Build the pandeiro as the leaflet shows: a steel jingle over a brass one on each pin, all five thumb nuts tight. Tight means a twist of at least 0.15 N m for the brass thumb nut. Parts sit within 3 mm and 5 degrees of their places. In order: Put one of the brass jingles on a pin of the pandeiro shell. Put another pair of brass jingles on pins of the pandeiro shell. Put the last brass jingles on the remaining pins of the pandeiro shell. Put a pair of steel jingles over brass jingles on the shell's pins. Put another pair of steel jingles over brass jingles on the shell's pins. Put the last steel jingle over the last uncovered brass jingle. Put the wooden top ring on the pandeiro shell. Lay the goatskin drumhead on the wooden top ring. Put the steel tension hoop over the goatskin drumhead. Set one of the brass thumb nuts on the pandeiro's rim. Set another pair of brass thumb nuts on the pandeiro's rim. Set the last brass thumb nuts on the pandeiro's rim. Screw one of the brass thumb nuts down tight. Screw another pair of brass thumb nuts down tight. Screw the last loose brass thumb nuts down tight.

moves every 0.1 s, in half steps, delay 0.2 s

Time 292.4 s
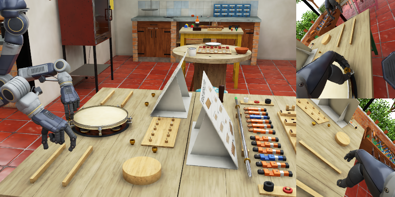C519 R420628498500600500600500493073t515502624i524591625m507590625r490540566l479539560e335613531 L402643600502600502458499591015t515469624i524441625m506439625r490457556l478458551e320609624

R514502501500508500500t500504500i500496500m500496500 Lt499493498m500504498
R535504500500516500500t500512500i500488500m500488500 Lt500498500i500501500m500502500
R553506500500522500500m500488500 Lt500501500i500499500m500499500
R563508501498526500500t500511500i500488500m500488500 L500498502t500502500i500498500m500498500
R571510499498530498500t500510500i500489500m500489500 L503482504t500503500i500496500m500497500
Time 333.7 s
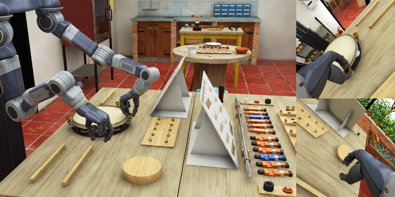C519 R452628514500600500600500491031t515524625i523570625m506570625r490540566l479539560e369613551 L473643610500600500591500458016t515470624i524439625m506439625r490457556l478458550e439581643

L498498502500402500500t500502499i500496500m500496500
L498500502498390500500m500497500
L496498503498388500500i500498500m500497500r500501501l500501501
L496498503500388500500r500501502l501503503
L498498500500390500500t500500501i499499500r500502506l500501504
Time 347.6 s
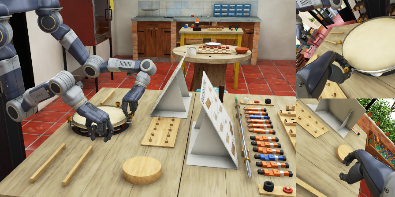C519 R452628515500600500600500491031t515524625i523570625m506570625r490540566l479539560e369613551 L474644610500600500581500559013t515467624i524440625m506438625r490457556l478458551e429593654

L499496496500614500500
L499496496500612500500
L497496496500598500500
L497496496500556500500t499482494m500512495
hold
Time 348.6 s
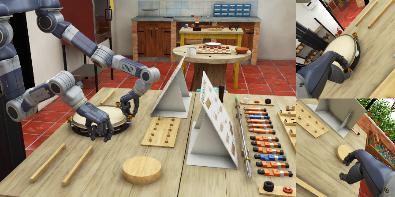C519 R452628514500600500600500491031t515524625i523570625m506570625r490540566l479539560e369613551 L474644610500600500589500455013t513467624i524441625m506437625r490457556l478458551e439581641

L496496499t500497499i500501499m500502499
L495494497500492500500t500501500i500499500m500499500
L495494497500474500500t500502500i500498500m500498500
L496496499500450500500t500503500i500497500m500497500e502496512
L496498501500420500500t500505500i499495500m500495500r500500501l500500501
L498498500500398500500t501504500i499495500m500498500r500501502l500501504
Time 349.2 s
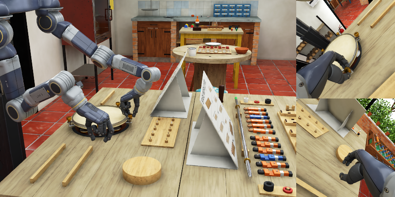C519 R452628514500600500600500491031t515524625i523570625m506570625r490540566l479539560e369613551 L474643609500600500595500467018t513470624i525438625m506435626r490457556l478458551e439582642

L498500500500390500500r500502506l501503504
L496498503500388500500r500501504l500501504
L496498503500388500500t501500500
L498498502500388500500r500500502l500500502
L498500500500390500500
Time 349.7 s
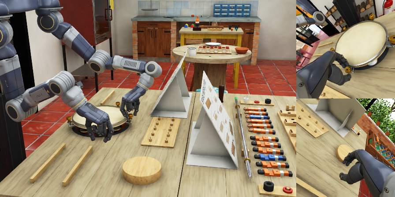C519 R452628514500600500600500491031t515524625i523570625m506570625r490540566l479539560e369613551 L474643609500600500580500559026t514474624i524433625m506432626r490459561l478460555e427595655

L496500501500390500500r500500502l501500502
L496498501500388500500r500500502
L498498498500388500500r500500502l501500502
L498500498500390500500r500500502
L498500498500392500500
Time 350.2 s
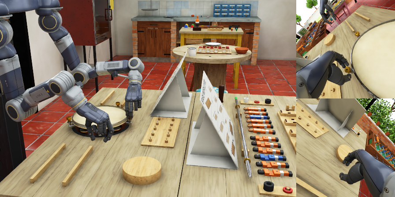C519 R452628515500600500600500491031t515524625i523570625m506570625r490540566l479539560e369613551 L474643610500600500488500599026t515474624i524433625m506433626r490459564l478460558e400610655

L498498498502392500500r500501501l500500501
L498498498502394500500
L497500496502402498500
L497500496502406498500
L500500498502406500500
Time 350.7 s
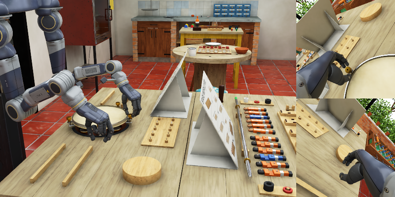C519 R452628514500600500600500491031t515524625i523570625m506570625r490540566l479539560e369613551 L474643610499600499409499542026t515474624i524433625m506433626r490460566l478461560e382614651

L500500498502406500500e542498484
L500502498502402500500
L497500496502394502500
L500498498502390502500
L500498498502390502500
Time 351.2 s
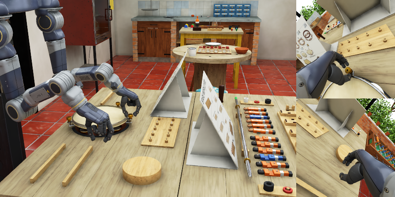C519 R452628514500600500600500491031t515524625i523570625m506570625r490540566l479539560e369613551 L474644610500600499416499446026t515474624i524433625m506433626r490460566l478461560e393612646

L498496498502410502500
L495496497502452502500
hold
hold
hold
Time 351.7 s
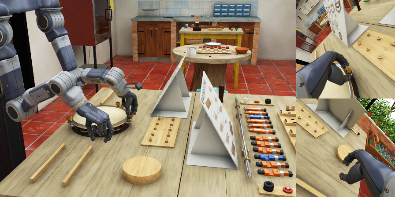C519 R452628514500600500600500491031t515524625i523570625m506570625r490540566l479539560e369613551 L474643609501600500464500407027t515474624i524433625m506433626r490460566l478461560e406607636

hold
Lt500496500i500503500m500504500
L498500498t500489500i500511500m500505500
Lt500495500i500510500m500506500
L496498501500504500500t501500500i500505500m500506500
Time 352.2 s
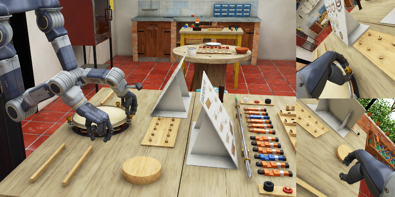C519 R452628514500600500600500491031t515524625i523570625m506570625r490540566l479539560e369613551 L474643609500600500463500407023t515472624i524434625m506434626r490460566l478461560e406607636

L496498503500522500500t501495499m500502499
L498500502500544500500t501486496i499506498m500504497r500500498l501500498
L498500500500574500500t501478493i498509497m499506496r500500497
L498500500500598500500t500483495i498507498m500505498l501500497
L498500502500608500500t501483494i498508497m500507497r500500497
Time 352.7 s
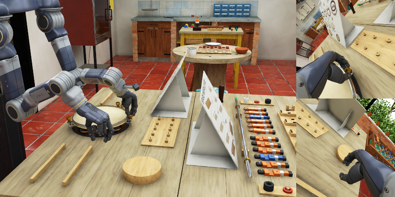C519 R452628514500600500600500491031t515524625i523570625m506570625r490540566l479539560e369613551 L474644609499600500435500424014t516468625i524440626m506438625r490460564l479461558e400610641

L498498502500610498500t501482494i498510497m500508497r500500497l501500498
L498498502498604498500t501480493i498511496l500500498
L500498502498598498500r500500497l500500498
L500498502500594498500l500500498
L500498502500592498500t500480493r500499497l500499498
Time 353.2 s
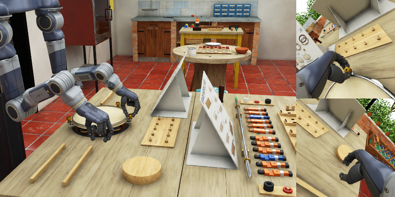C519 R452628515500600500600500491031t515524625i523570625m506570625r490540566l479539560e369613551 L473644609499600500400499503014t516467624i524439626m506438625r490460561l479460555e382614650

L500498500498594500500
L500498500498602500500r500499498l500499498e558494516
L500498500498610500500
L500498500498612500500
L500498500498612500500r500499499l500499499
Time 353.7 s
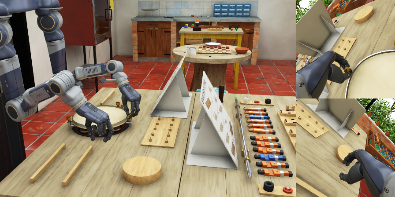C519 R452628515500600500600500491031t515524625i523570625m506570625r490540566l479539560e369613551 L473644609500600501441499581013t515467624i524440625m506438625r490459557l478459552e392613653

L500498500498614500500
L500498498500614502500
L500496498500612502500r499498499
L500496498498612502500
L500498498498612502500
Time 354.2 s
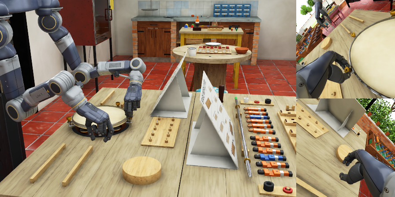C519 R452628515500600500600500491031t515524625i523570625m506570625r490540566l479539560e369613551 L474644610501600501541499591013t515468624i524440625m506439625r490458556l478458551e419601656

L498496498500612500500
L498496498502612500500
L498496498502612502500
L496496499500612502500
L496496499500598502500e518468468
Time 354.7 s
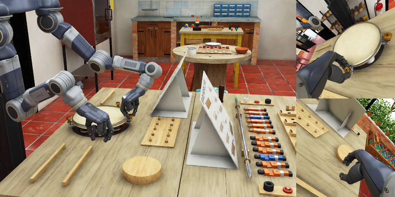C519 R452628515500600500600500491031t515524625i523570625m506570625r490540566l479539560e369613551 L474644609501600500599499510013t515467624i524440625m506439625r489457556l478458551e437585645

L496496501502556502500
L496496501502518500500
hold
Lt499480493
Lt499487496i499507498m500505498
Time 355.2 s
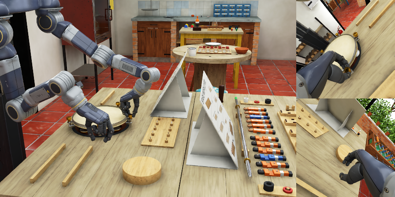C519 R452628514500600500600500491031t515524625i523570625m506570625r490540566l479539560e369613551 L474644609500600500590500456013t515467624i524440625m506439625r489457556l478458551e439581641

Lt500497499i500502499m500501499
L494494501500494500500t500501500i500499500m500499500
L494494501500476500500t500502500i500497500m500498500
L496496501500450500500t500503500i499496500m500496500
L498498500500420500500t500504500i500494500m500495500r500501501l500500501e495510527
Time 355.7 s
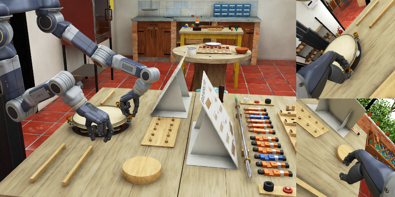C519 R452628514500600500600500491031t515524625i523570625m506570625r490540566l479539560e369613551 L474643609500600500591500459017t515470625i524439626m506438625r489457556l478458551e439582642

L498500502500398500500t501503499m500497500r500502504l501502503
L498500502500390500500l501503504
L496498503498388500500r500501506l500501504
L496498503500388500500l500500502
L498498500500388500500l501500502
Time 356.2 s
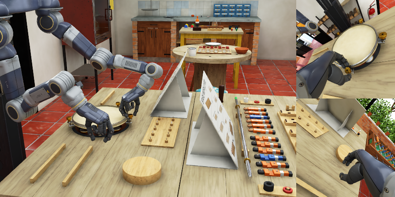C519 R452628514500600500600500491031t515524625i523570625m506570625r490540566l479539560e369613551 L474643609500600500591500541027t515474624i524432626m506433625r490459559l478461554e431591653

L498498500500390500500r500500502l501500502
L498500500500390500500t500500501i500501500r500500502
L498500500500388500500r500500502l500500502
L498498498500388500500r500500502
L498498498502390500500
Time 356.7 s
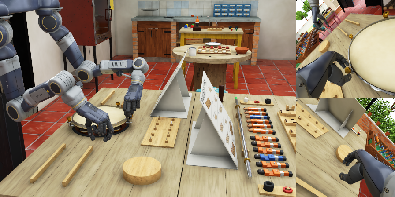C519 R452628515500600500600500491031t515524625i523570625m506570625r490540566l479539560e369613551 L474643609500600500510500600027t515474624i524433626m506433625r490459564l478460558e406608657

L496500499502390500500r500501501l501500501
L496500499500392500500
L498500498500396498500
L500500498502402500500
L497500496502406500500
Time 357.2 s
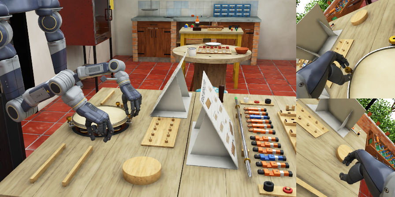C519 R452628514500600500600500491031t515524625i523570625m506570625r490540566l479539560e369613551 L473643610499600499419500559026t515474625i524433626m506433625r490460566l479461559e383614651

L497500496502406500500
L500500498502406500500e542496484
L500500498502402500500
L499500496502394502500
L500498498502390502500
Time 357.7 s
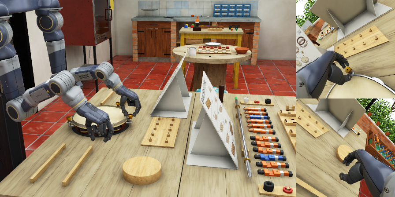C519 R452628514500600500600500491031t515524625i523570625m506570625r490540566l479539560e369613551 L474643610500600499404500473026t515474625i524433626m506433625r490460566l479461559e388613648

L500496498502388502500
L496496499502410502500
L495496497502454502500
L496498499
hold
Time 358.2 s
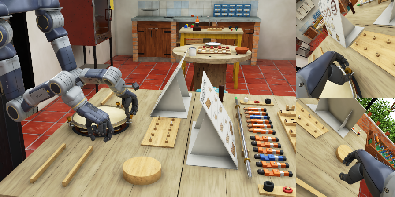C519 R452628514500600500600500491031t515524625i523570625m506570625r490540566l479539560e369613551 L474643609501600499463500407026t515474625i524433626m506433625r490460566l479461559e406607636

hold
hold
L500500500t500495500i500504500m500503500
L500502500t500494500i500506500m500510500
Lt500494500i500506500m500507501
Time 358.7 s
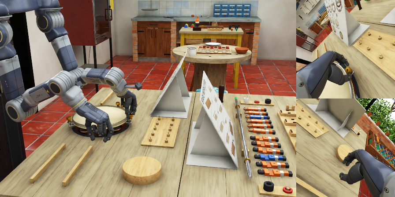C519 R452628514500600500600500491031t515524625i523570625m506570625r490540566l479539560e369613551 L473643609500600500463500407026t515474625i524433626m506433625r490460566l479461559e406607636

L498500502500502500500t500494500i500506500m500505500
L498500502500508500500t500494498i499503499m500501499
L498500500500522500500t501487496i499506498m500505497r500499498l500500498
L498500502500558500500t501484494i498506497m500506496r500500497
L498500502500592500500t501485495m500506497l501500497
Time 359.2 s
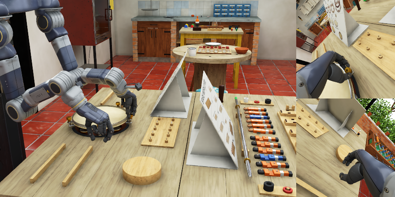C519 R452628514500600500600500491031t515524625i523570625m506570625r490540566l479539560e369613551 L474644609500600500459500409016t516469625i524439626m506439626r490460566l479461559e405608637

L498498502500606500500t501483495i499508498m500507497r500500497
L498498502500608498500t500482494i499509497m500508497r500500497l501499498
L498498500500604498500t500480494i498510497m500509497l500500498
L498498500500600498500t500479493i498510496m500510496r500500497l500500498
L498498500498596500500t500480493l500500498
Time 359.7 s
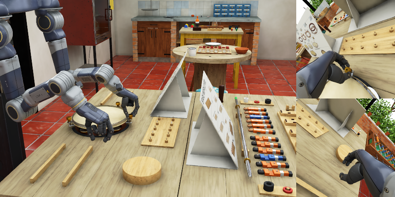C519 R452628515500600500600500491031t515524625i523570625m506570625r490540566l479539560e369613551 L474644609499600500404500473014t517468624i524439625m506440625r490460562l479460555e386614649

L498498500498592500500r500499497l500499498
L498498500498592498500
L498498500500596498500r500499498l500499498
L498498500500602500500
L498498500500606500500
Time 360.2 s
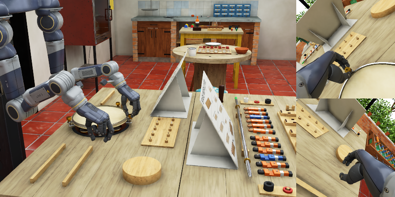C519 R452628515500600500600500491031t515524625i523570625m506570625r490540566l479539560e369613551 L474644609500600500418500557013t516468624i525439625m506439625r490459558l478459553e385614651

L498498498498608500500r500499499l500499499
L498498498498610500500
L496498499500612500500
L496498499500610500500r499499499
L496498501500610500500
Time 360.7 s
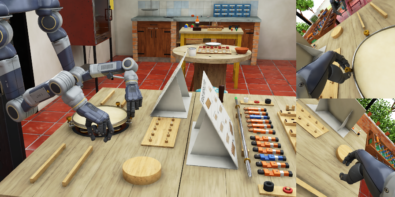C519 R452628515500600500600500491031t515524625i523570625m506570625r490540566l479539560e369613551 L474644609500600500504500600013t516468624i525439625m506440625r490458557l478458551e409607654

L496498501500610500500t499486495i498507498m500507497r500499499
L496498501500602500500
L494498503500576500500t497485495i498508498
L494500503500548500500t496482494i498510497m500507497
L494500503500524500500t494480493m500507496
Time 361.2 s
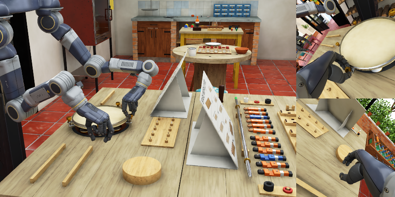C519 R452628514500600500600500491031t515524625i523570625m506570625r490540566l479539560e369613551 L474644609500600500585500552013t519468624i524438626m506441625r490457556l478458551e431592650

Lt493479493i498511497
Lt492479493
L496500503t491480493m500507497
hold
L496498501
Lt490480492i499511496
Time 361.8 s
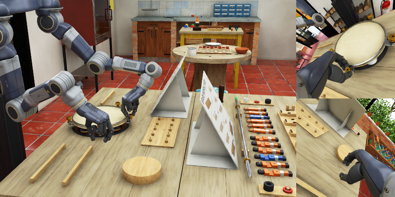C519 R452628514500600500600500491031t515524625i523570625m506570625r490540566l479539560e369613551 L474644609500600500592500538013t521468625i523439626m505442625r490457556l478458551e433590649

hold
hold
R499500506500484500500t500501500i500499500m500499500 L496500503t495484495i499508497m500506497
R500502510500464500500 Lt497494498i499503499m500502499
R503502516500448500500 Lt501500500i500499500m500499500
R506504519500434500500 Lt500502500i500497500m500498500
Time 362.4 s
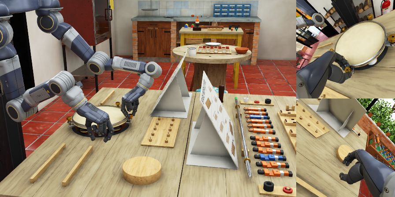C519 R452628515500600500600500500030t515524625i523570625m506570625r490540566l479539560e371613551 L474644609500600500592500539013t519468625i524440625m505441625r490457556l478458551e432590649

R506504523500424500500 Lt500503500i500496500m500496500
R507504525500420500500 L498496500t499504500i500496500m500496500
R507504525500418498500 L498476502t497506500i500494500m501492500r500501502l500501501
R507504525502416500500 L498458502500496500500t497504500i499495500r500502506l501503503
R506504523502416500500 L499462506500476500500t497502500i499497500r500501504l500501504
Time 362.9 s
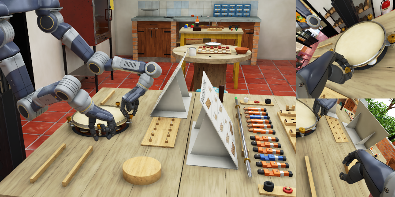C519 R454630521500600500579500562029t516525625i523569625m506569625r490540566l479539560e386609547 L474643609500600500592500538022t520472625i524435626m505437625r490457556l478458551e432590649

R506504523500420498500 L500476508500454500500t498500500r500501507l500501503
R506502521500434498500e526484454 L499488506500446500500t498500500l500500502
R503500518500448500500e504492434 L497494505500450500500r500501505l501502503
R500504512500456500500e497490429 L496498503500454500500l501502503
R500504512500454500500e503482432 L496500501500452500500l501501503
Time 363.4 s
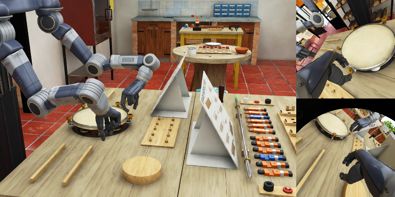C519 R457631527500600500520500598029t516525625i523569625m506569625r490540566l479539560e394604536 L474636611500600500575500566030t516475625i523431626m506431625r490460564l478460555e426596653

R503504518500444500500e515472428 L498500500500442500500
R506504521500434500500e525460430 L498498502500432500500
R506506523500426500500e539448438 L499498504500424500500l500499501
R505506526502422500500e550438450 L498498502500418500500
R505506526502418500500e556432465 L498498502500414500500
